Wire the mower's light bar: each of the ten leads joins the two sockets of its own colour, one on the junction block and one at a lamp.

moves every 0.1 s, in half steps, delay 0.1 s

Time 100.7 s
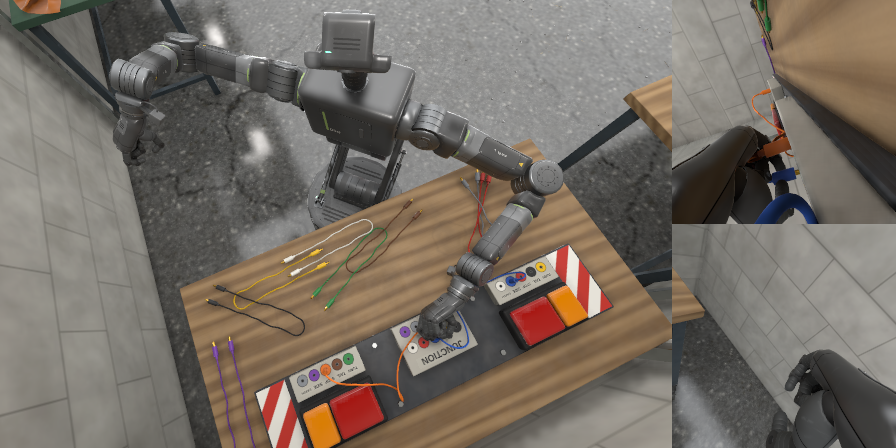C572 R362687365500600500428500430015t517526606i517568608m506543574r490540567l478539560e376678450 L559726241506538408600505508004t516466605i518439607m506456570r490459562l478460556e630696346

Lt502508503i499493500m500501506r500500502l501501503
Lt500502500i499496500m500500504l500500501
Lt500499498i500498500r500500502l500500501
L500494498502500498500t499498498i500501500r500500502
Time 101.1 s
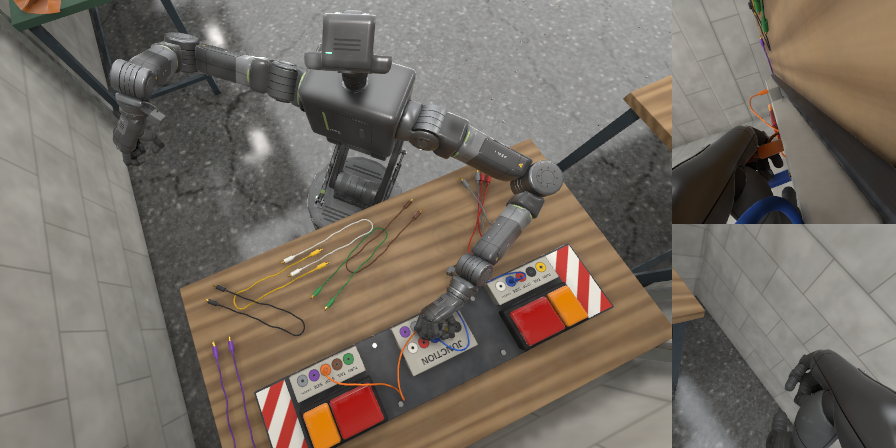C572 R362687365500600500428500430015t517526606i517568608m506543574r490540567l478539560e376678450 L559726241506538408600505508013t518473608i517432608m506457575r490459564l478461559e630697346

L500486498504500497500i500502500
L502476498505500495500
L502474498507500493500r500501501
L502478500i500501500m500500499
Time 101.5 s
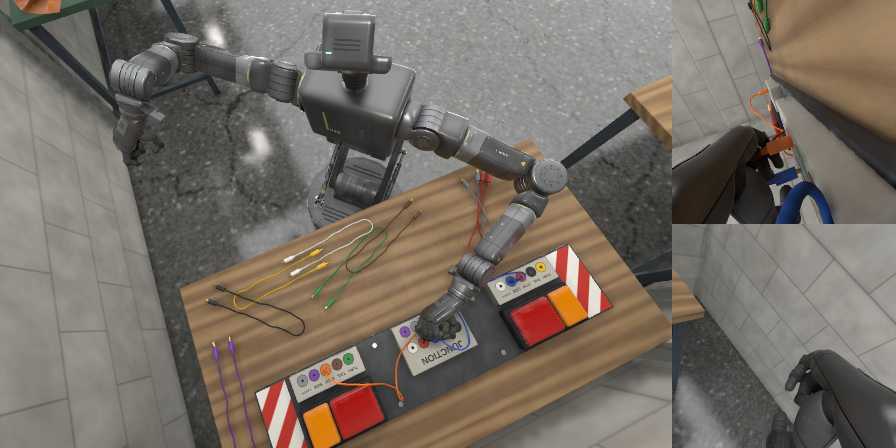C572 R362687365500600500428500430015t517526606i517568608m506543574r490540567l478539560e376678450 L559723241507541409600502508011t517472606i517434608m506456576r490459565l478461560e630693345

Lm500500498
L500496502500500498500
hold
hold
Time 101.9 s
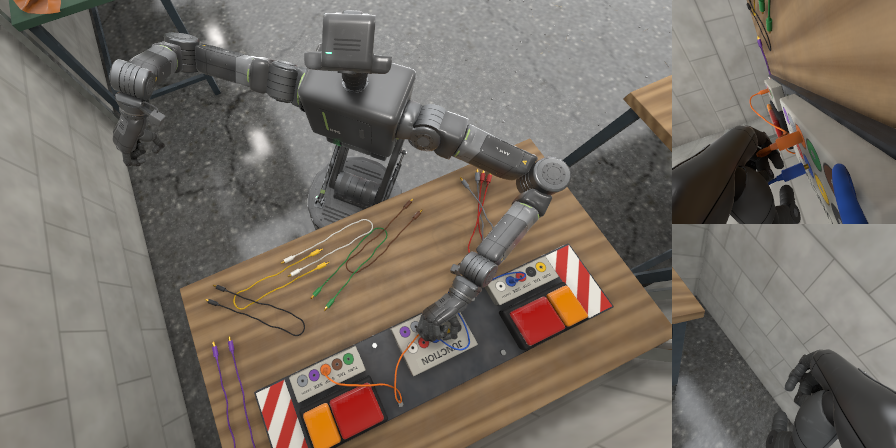C572 R362687365500600500428500430015t517526606i517568608m506543574r490540567l478539560e376678450 L559721241508542410600500508011t517471606i517434608m506456575r490460566l478461560e630690344

Lt500498500i500503500
L500498500t501496500i501505500
hold
L500498500t500497500i500505500
Lt500498500i500505500
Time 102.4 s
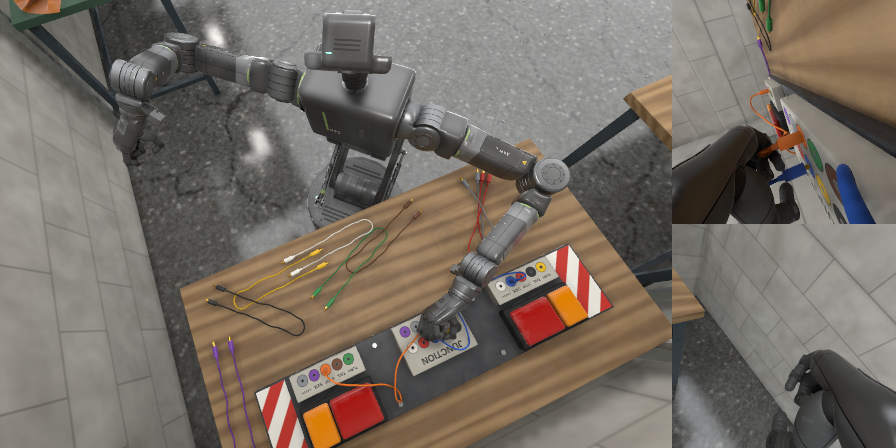C572 R362687365500600500428500430015t517526606i517568608m506543574r490540567l478539560e376678450 L559721241508542410600500508005t518468606i518439608m506457574r490460566l478461560e630691344

Lt500498500i501505500
Lt500500501i500501500
Lt501493496i502508495m500500498r500499498l501500499
Lt502483489i503516488m500500497r500500497l501500497
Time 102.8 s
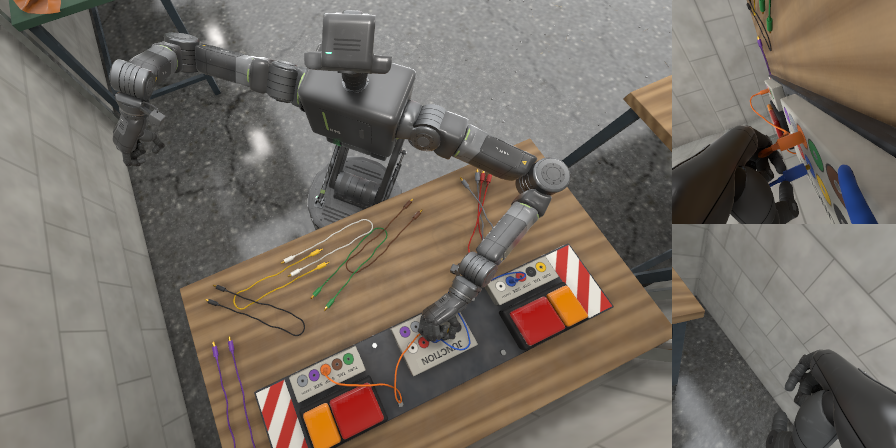C572 R362687365500600500428500430015t517526606i517568608m506543574r490540567l478539560e376678450 L559721241508542410600500508002t518467607i518442608m506457574r490460566l478461560e629691344

Lt503476483i505522482m500500497
Lm500500497r500500497l501500497
L500506500501500504500t504475483i505524482m500500497r500500497
L500512500501500508500t504475482m500500497l501500498
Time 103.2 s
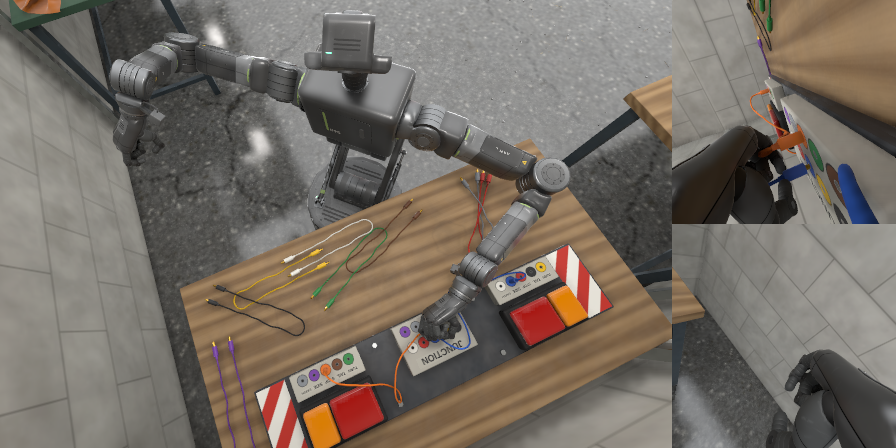C572 R362687365500600500428500430015t517526606i517568608m506543574r490540567l478539560e376678450 L559721241508542410600500508000t517465606i519443607m506456570r490460562l479460556e630691344

L502518500501500510500t504474481i506526480m500500497r500500497l500500498
L502520498503500510500t505474480m500500497l500500498
L500520498m500500497r500499497l500500498
L500518498m500500497l500499498
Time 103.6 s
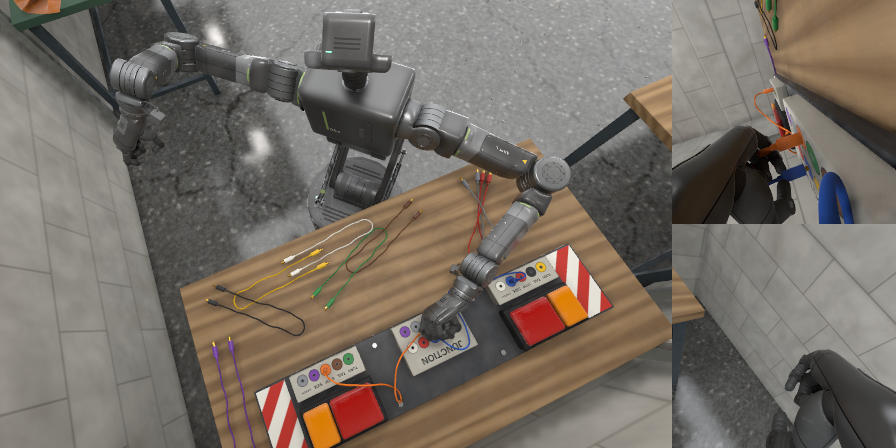C572 R362687366500600500428500430015t517526606i517568608m506543574r490540567l478539560e376678450 L559722241505542409599506508000t516464606i518443608m507456567r490460560l479460554e630690344

L500518498502500500500
Lm500499498r500499498l500499499
L502516498
L502516498502500500500
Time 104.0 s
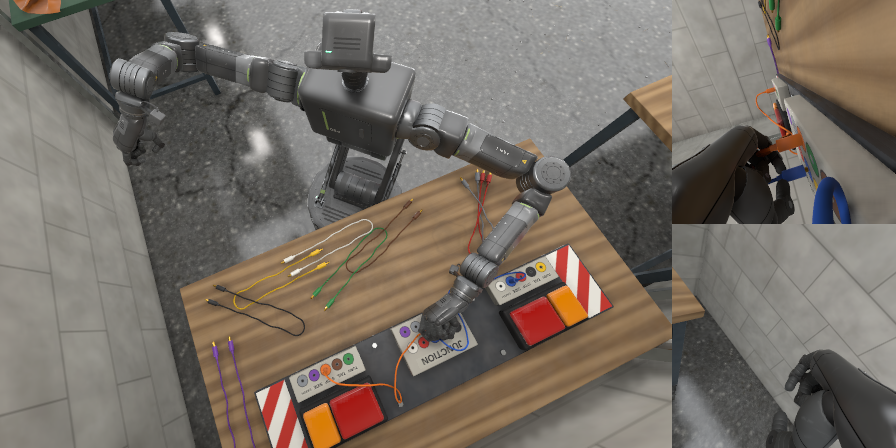C572 R362687366500600500428500430015t517526606i517568608m506543574r490540567l478539560e376678450 L559722241504542410599507508000t515464606i518443608m507456564r490459557l478459552e630690344

Lm500499499r500498499l500499499
hold
L500518498
L502522498503500504500
